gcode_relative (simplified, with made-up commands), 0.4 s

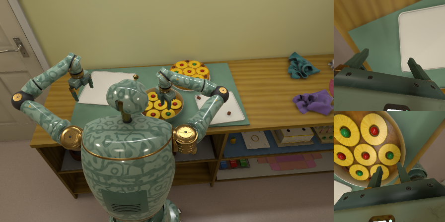R 445 -148 107, -1 -1 -100, -70 -72 1, 40. L 486 307 167, 0 0 -100, 89 -46 0, 110. Base. Camera -464 -189 1078, 67 3 -75, 2 -100 -2

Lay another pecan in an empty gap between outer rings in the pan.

T1 G91 G1 X-10.1 Y-91.1 Z-7.2 A0.3 B0.0 C6.1 S40.4
